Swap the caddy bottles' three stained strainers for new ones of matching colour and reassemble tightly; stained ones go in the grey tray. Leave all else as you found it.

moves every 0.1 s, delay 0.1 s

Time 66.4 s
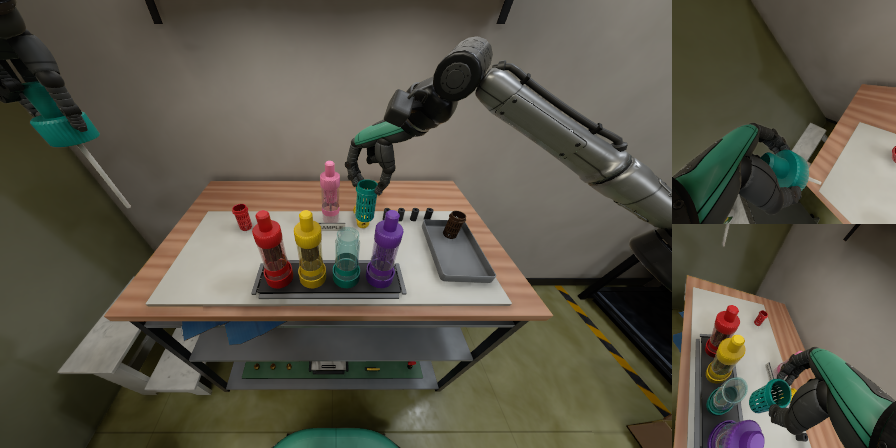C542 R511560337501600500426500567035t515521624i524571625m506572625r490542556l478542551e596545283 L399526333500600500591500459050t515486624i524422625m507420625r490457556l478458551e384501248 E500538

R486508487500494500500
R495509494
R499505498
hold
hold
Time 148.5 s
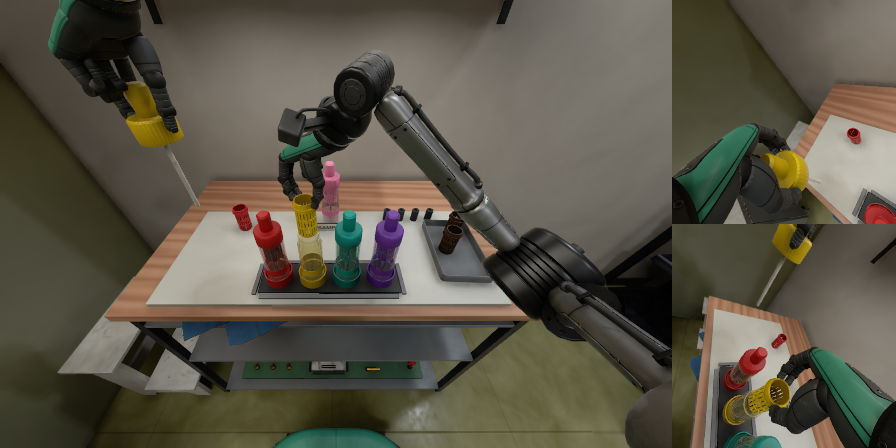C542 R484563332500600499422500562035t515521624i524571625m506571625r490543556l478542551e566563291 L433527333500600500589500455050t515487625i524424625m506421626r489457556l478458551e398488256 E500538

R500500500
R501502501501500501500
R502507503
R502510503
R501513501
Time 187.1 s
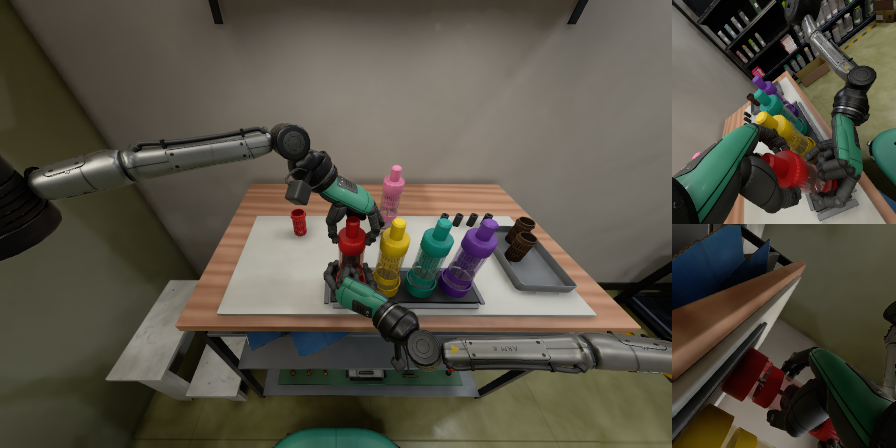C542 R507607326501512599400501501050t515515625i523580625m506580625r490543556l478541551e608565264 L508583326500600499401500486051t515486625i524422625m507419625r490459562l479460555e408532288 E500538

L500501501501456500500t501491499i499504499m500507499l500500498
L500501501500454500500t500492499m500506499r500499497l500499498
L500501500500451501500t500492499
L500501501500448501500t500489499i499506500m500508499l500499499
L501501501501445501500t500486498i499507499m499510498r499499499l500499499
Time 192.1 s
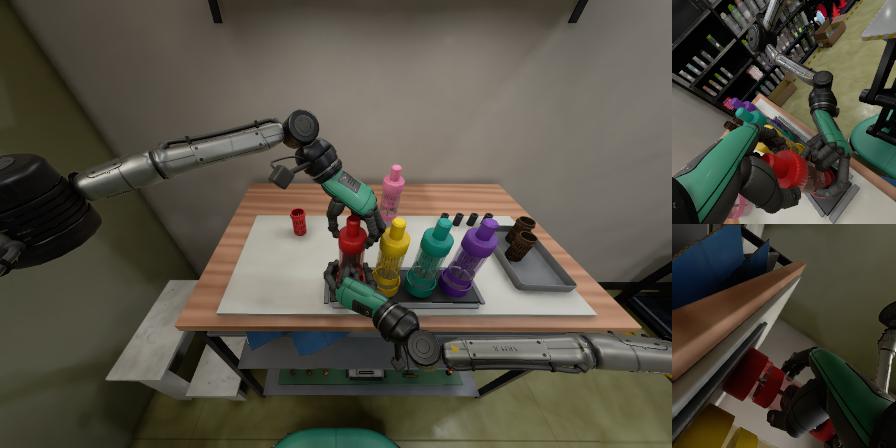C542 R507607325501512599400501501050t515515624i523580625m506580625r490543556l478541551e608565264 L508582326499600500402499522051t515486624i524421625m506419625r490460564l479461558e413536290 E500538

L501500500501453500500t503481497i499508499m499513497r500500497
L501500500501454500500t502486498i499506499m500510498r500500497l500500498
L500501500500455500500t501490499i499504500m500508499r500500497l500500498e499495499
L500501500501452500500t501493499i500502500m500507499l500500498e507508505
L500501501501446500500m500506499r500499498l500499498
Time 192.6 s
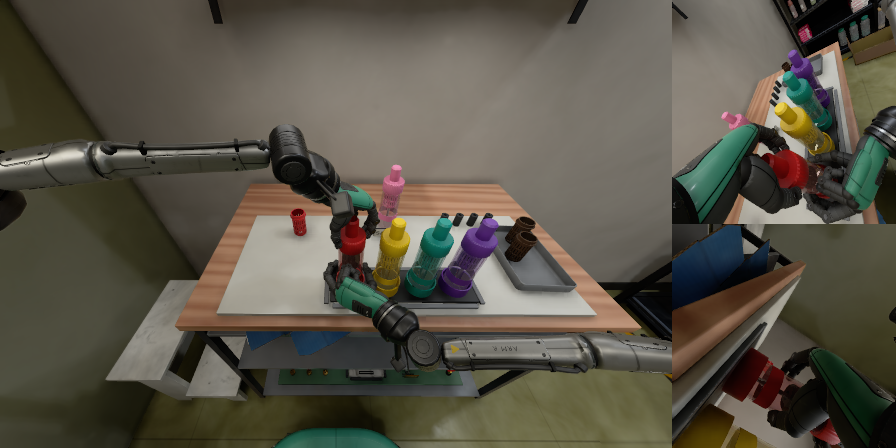C542 R507607325501512599400501501050t515515624i523580625m506580625r490543556l478541551e608565264 L508582326500600500419500441052t516487624i524421625m506419625r490460560l479461554e407527287 E500538

L501500501501443500500m500507499
L501500501500443501500t500489499i499505499m500509498
L501500500500443501500t501477497i499511499m500515497r499498500l500499500e551497517
L501500500500443501500t502462490i498518497m499522494
L501500499500443501500t503456486i498521496m499525492r500499499e556494510
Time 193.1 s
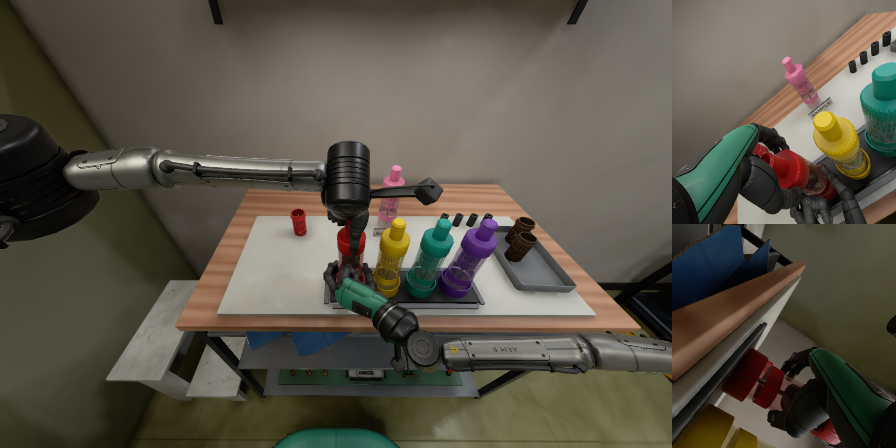C542 R507607325501512599400501501050t515515624i523580625m506580625r490543556l478541551e608565264 L508582326501600500504500400051t516487624i524421625m506420625r490459558l479459552e423528294 E500538

L502500499500443502500t503455485i498522495m499526492r500499498l500499499e556477503
L502499499500450502500e551469498
L501499499500461501500e540473494
L500497499499476500500e524480494
L500493499499489500500
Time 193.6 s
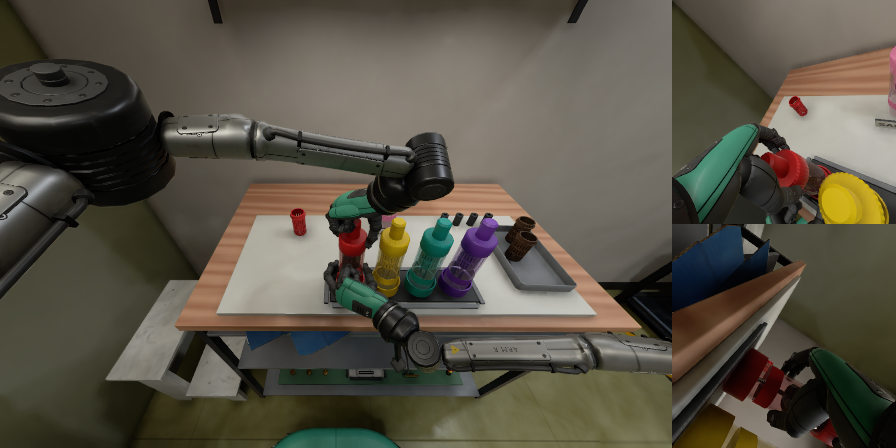C542 R507607325501512599400500501050t515515624i523580625m505580625r490543556l478541551e608565264 L509582326500600501582500442050t517485624i524422625m505420626r490457556l478458551e447518295 E500538

L500494499e505491497
Le502494498
hold
L501500500500501500500
L500499500
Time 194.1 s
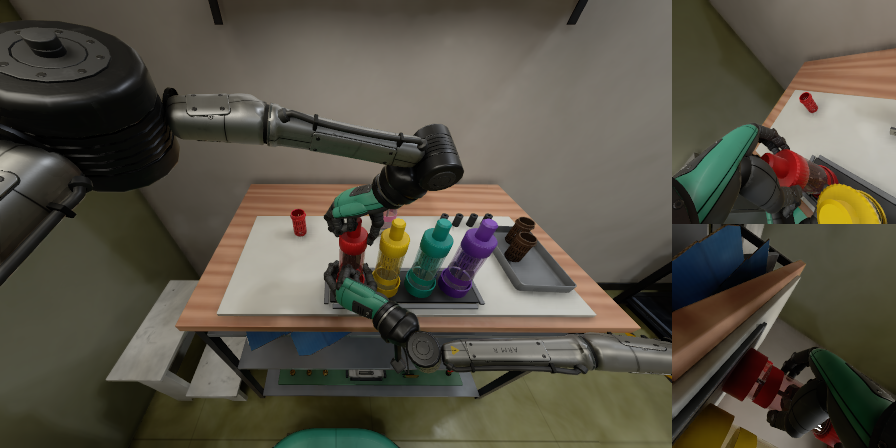C542 R507607325501512599400500501050t515515624i523580625m505579625r490543556l478541551e608565264 L509581326500600500587500450050t517485624i524422625m505420626r490457556l478458551e450514293 E500538

L500489500t501456485e501491497
Rt502541488i499480497m500481496 L500475499e501478492
Rt501519496i500491499m500491498 L500462499e501472489
Rt500499500i499500500m500499500 L500454499e502467485
R500499497498501501500i500501500m500500499 L500449500e504464481
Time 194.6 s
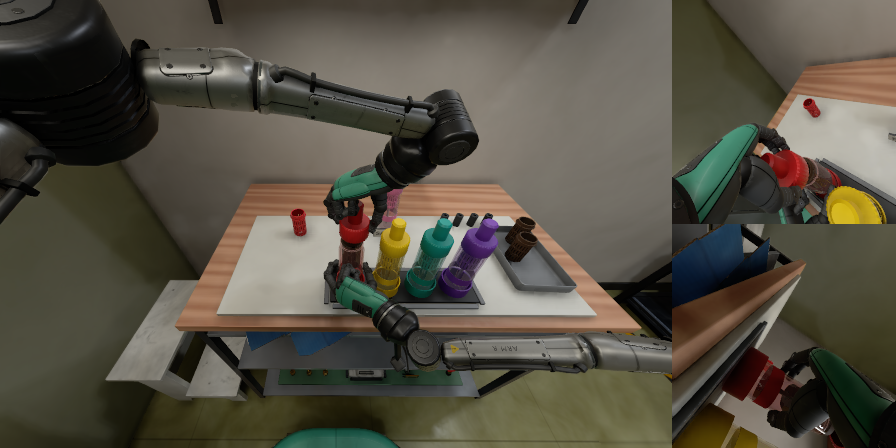C542 R507607326501512599400500501051t515514624i523580625m506580625r490543556l478541551e608565264 L509569326500600500587500450050t516486624i524422625m505420626r490457556l478458551e450507290 E500538

R500498495495502502500t500499500i500502500m500501500 L500444499e504465479
R499496492491503503500t500499500i500502500m500502500 L500442499e504469479
R499495489488504504500t500497500i500504500m500504500 L500443499e504476482
R499494486486505505500t500490499i500509500m500510500r500498504l500500503 L495444500e502476480
R499495484484506506500t500489499i501511500m500512500l500499503 L487448499e498474476
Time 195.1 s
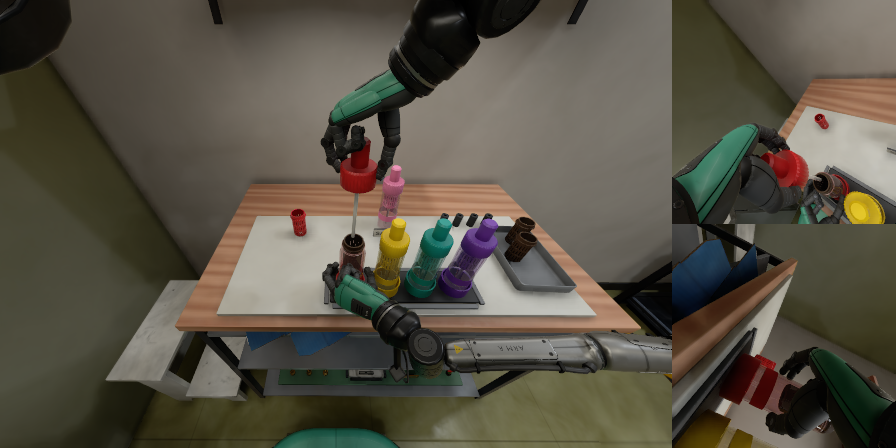C542 R507606322505526596400496506059t515510624i523584625m506584625r490543556l478541551e608564264 L509541326500600500587500450050t516486624i524422625m505420626r490457556l478458551e452490280 E500538

R499494485483507506500t500493500i501507500m500507500r500498507l501498506 L472461499e482477480
R499493486482507506500t500498500i500502500m500501500r500499504l500499504 L456478499e462485488
R498491489482507506500i500498500r500500504l500500503 L445492500e451492491
R498490492483507506500t500501500r500500502l500500502 L442498501e452491484
R498489495483507506500r500500502 L442501501e454493480
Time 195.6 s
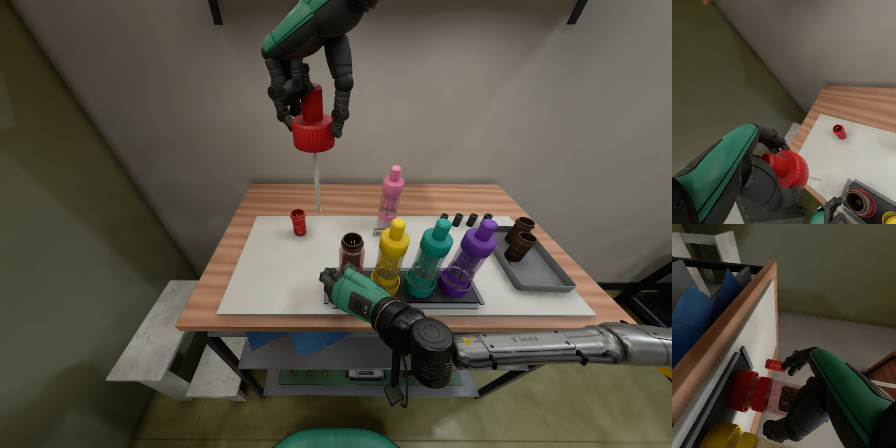C542 R507604314511555582403489521075t515502624i524592625m506592625r490541563l478540557e609561265 L489526326500600500587500450050t516486624i524422625m505420626r490457556l478458551e439480272 E500538

R500486497483507506500r500500502 L444499500e454497481
R501486500482507506500l501500501 L444500499499500500500e454504484
R500485502482507506500r500499501 L443500500e455507484
R499486503482507506500t500501500 L443500500e456513485
R499486503483506506500t500503500i500498500m501499500l500499501 L443500500e457517485
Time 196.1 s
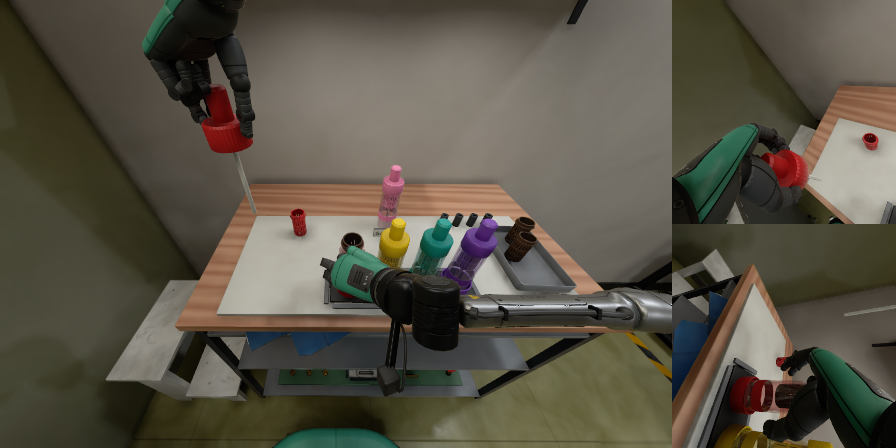C542 R507598313513579560408488537074t515502624i524591625m506592625r490540566l479540559e608555269 L459527327500600500586500450050t516486624i524422625m505420626r490457556l478458551e415481262 E500538

R500483504483506506500t500507500i500494500m501493500 L444500500e460519483
R501476506483507506500t500507500m500489500 L447500500e465517481
R501468507482507506500t500506500i500495500m500495500 L454500499
R501461509482507506500t500506500i500495500m500495500 L463499500
R501464513483507506500t500506500i500497500 L474500500
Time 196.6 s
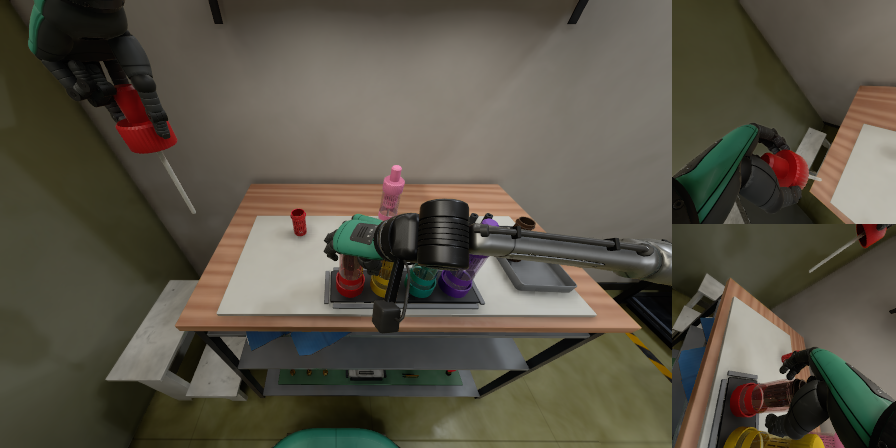C542 R507584316508596528415492552058t515511624i524584625m506583625r490540566l479539560e608545273 L430526326500600500587500450050t516486624i524422625m505420626r490457556l478458551e393491252 E500538

R502473517483506506500t500500501i500499500m500499500 L485500500
R502486520485505505500t500503500i500498500m500498499 L492500500
R502495521487505504500t501513499i500492500m500493499r500501498l500501498 L494499500
R501502517491504503500t500500499i500499500m500499500r500501500l500501500 L496499500
R501504512494503502500t500497500i500501500r500500501
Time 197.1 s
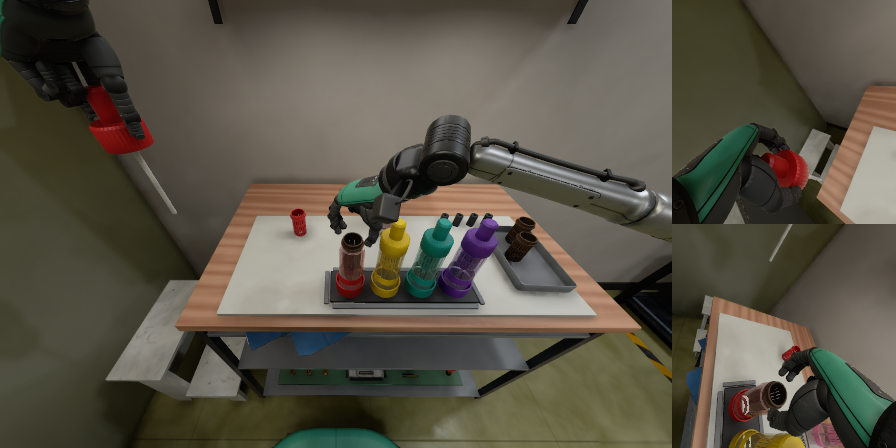C542 R508577324502600503421500561042t516520624i524577625m506577625r490541565l478539559e604543277 L425526326500600500587500450050t516486624i524422625m505420626r490457556l478458551e390493250 E500538

R501503507i500503500
R501500503499501501500
hold
hold
R500508500
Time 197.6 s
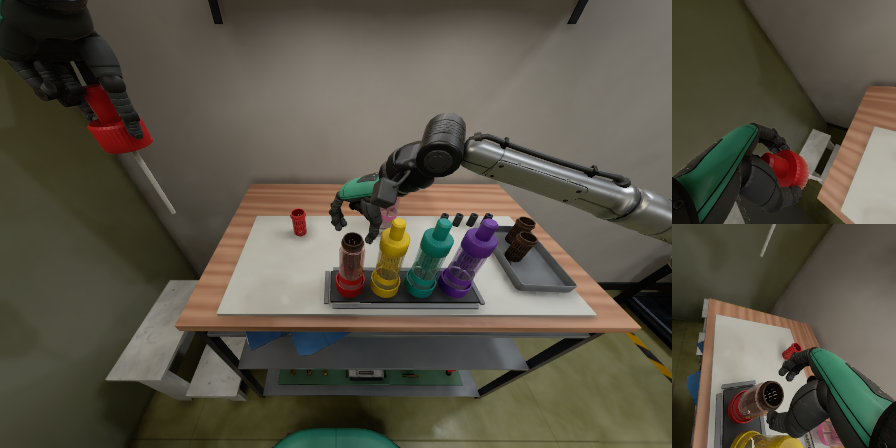C542 R508578326500600500422500562052t515513624i524580625m506580625r490540566l478540560e604543277 L425526326500600500587500450050t516486624i524422625m505420626r490457556l478458551e390493251 E500538

R499514500t500502500i500498500m500498500
R499514500t500506500r500500499
R500510500t500503500r500500499
Rt500505500i500495500m500495500r499500500
Rt500504500r500500501
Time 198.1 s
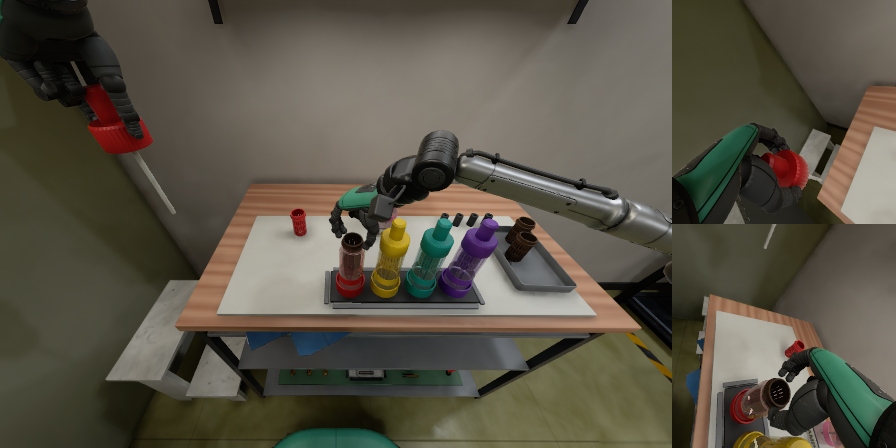C542 R508583326500600500422500562045t515518624i524578625m506577625r490540566l478540560e604546276 L425526326500600500587500450050t516486624i524422625m505420626r490457556l478458551e390493251 E500538

Ri500495500m500495500
Rt500503500i500495500m500495500
Rt500499500i500495500m500495500
Rt500501500i500499500m500499500
R500499500500501500500t500508499i500498499m500498499r500500498l501500499
R500493500500506500500t501516497i499496499m500496498r500500497l501500497
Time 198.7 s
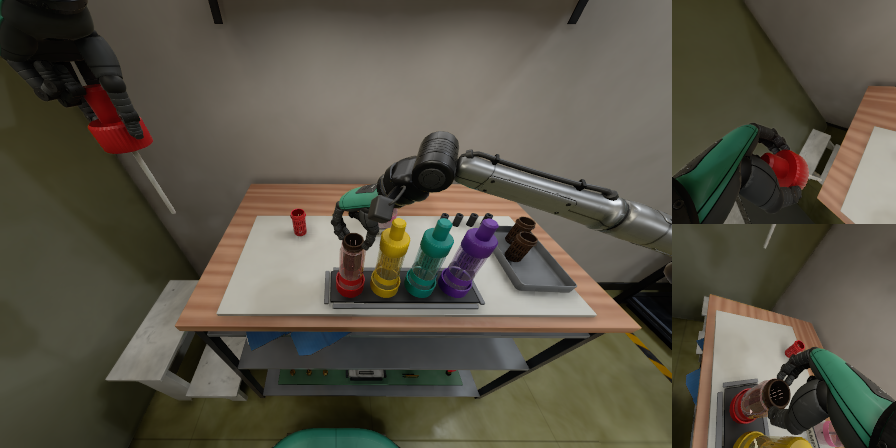C542 R508583326500600500422500562038t515519624i524572626m506572625r490540567l478540560e604545276 L425526326500600500587500450050t516486624i524422625m505420626r490457556l478458551e390493251 E500538

R500484499500512500500t501519496i499493499m500493498e499489503
R500472499500517500500t501516496r500500497
R500464499500519500500t501517496i499490498m499490497r500500497l500500498
R500461499500520500500t501516497r500500497l500500498
R500466499500518500500r500500497l500500498
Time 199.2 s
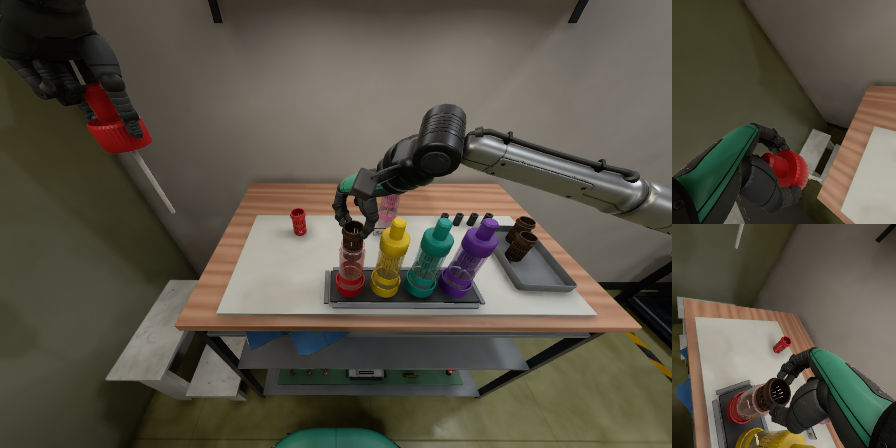C542 R508573326500600500438500578035t515523624i524573626m506573626r490540562l479540556e602540278 L425526326500600500587500450050t516486624i524422625m505420626r490457556l478458551e390493250 E500538

R500479500500511500500m500490497r500500497l500501498
hold
R500500500499501499500t502517496i499491498r500501497l500501498
hold
R500500500500500500500
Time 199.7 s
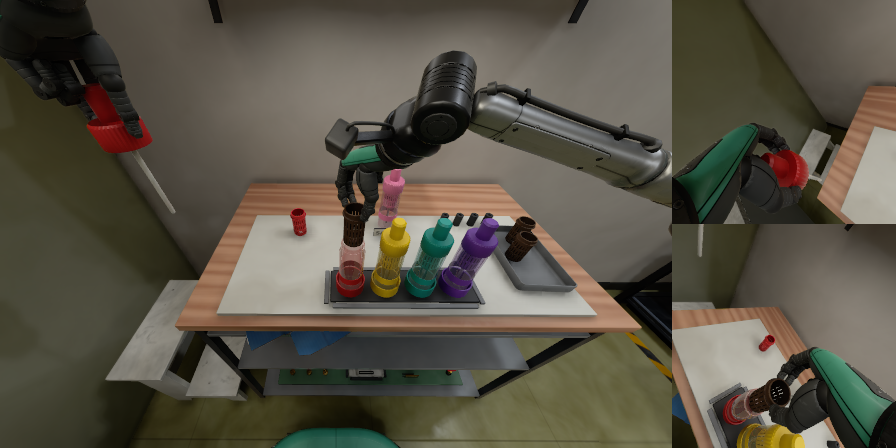C542 R508563326500600499453501588035t515522624i524572625m506572625r490540558l478541553e599535281 L425526326500600500587500450050t516486624i524422625m505420626r490457556l478458551e390493250 E500538

R500497500r499501499l500501498
R500482499500502500500
R503467499500504500500
R514460500500507500500t501517496r500502499e502480497
R528463501500509500500
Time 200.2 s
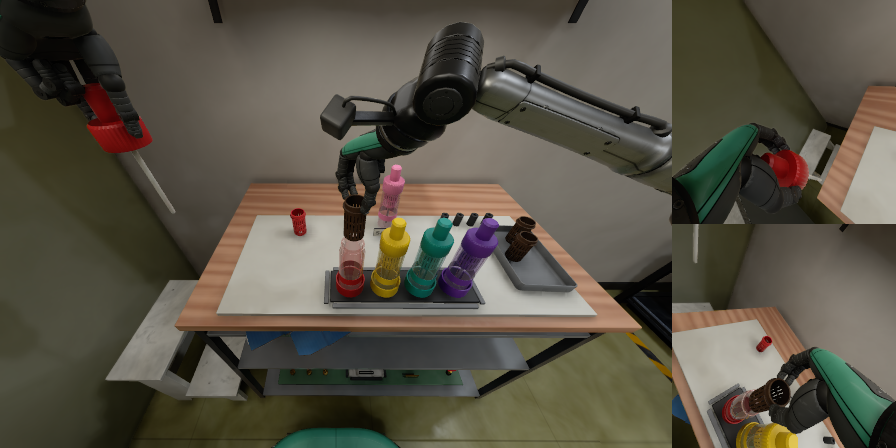C542 R508556326500600500455500589035t515522624i524572625m506572625r490541556l478542551e599533282 L425526326500600500587500450050t516486624i524422625m505420626r490457556l478458551e390493250 E500538

R542474502500510500500
R552488502500508500500
R557496503500507500500
R557499503500507499500
R556500503500508499500
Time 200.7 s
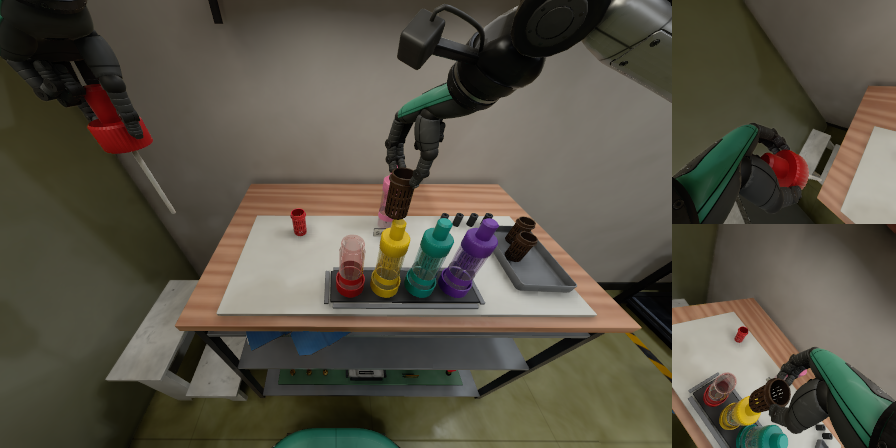C542 R530545327500600500469500595035t515522624i524572625m506572625r490543556l478542551e610530271 L425526326500600500587500450050t516486624i524422625m505420626r490457556l478458551e390493251 E500538

R555499503500508500500e523500463
R556499503500508500500
R556499502500508500500
R556500503500508499500
R556500503500507499500
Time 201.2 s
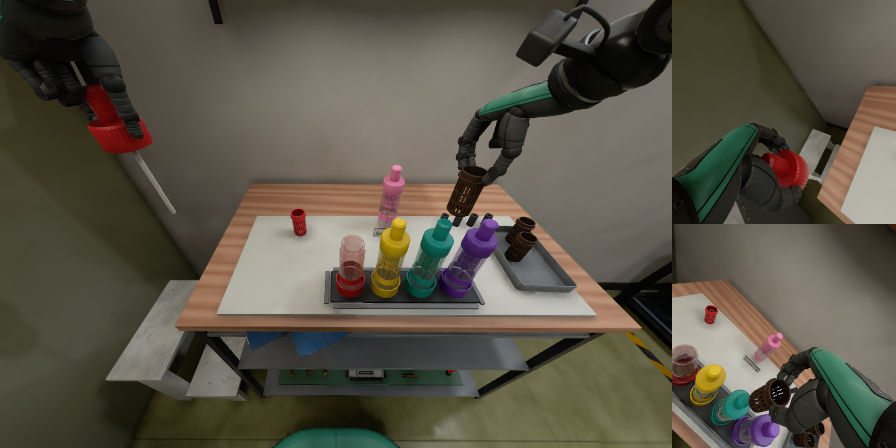C542 R563545329500600500485500599035t515522624i524572625m506572625r490543556l478542551e623532248 L425526326500600500587500450050t516486624i524422625m505420626r490457556l478458551e390493251 E500538

R556500503500507500500
R556499503500508500500
R556499503500508499500
R556500503500508499500
R556501503500508500500
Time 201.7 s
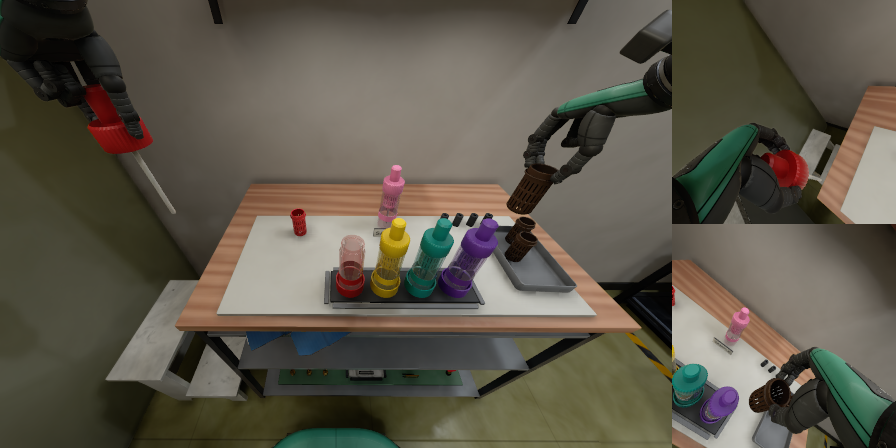C542 R589545330500600500497500600035t515522624i524572625m506572625r490543556l478542551e626533237 L425526326500600500587500450050t516486624i524422625m505420626r490457556l478458551e390493251 E500538

R556503503500508500500
R555509503500509500500
R552517503500510499500
R547527502500511499500
R540535502501511500500
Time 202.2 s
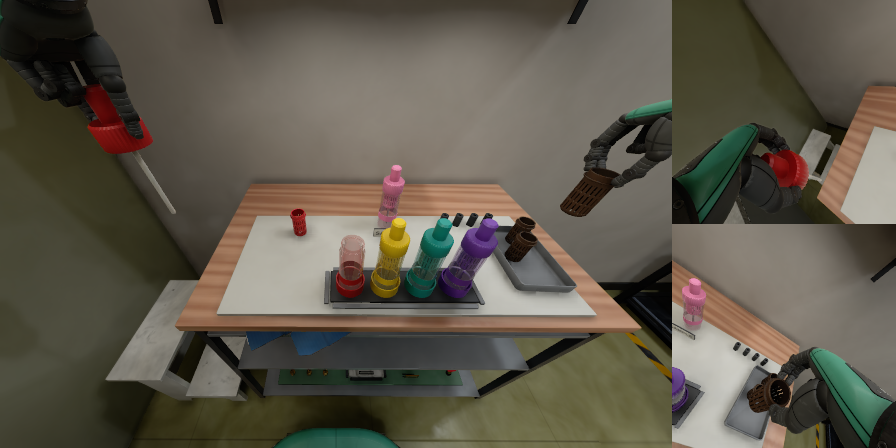C542 R620551332500600499514501599035t515522624i524572625m506572625r490543556l478542551e627533229 L425526326500600500587500450050t516486624i524422625m505420626r490457556l478458551e390493251 E500538

R531544502501510500500
R521550502500510499500
R511554501500509500500
R505554500500508500500
R502551500500507500500
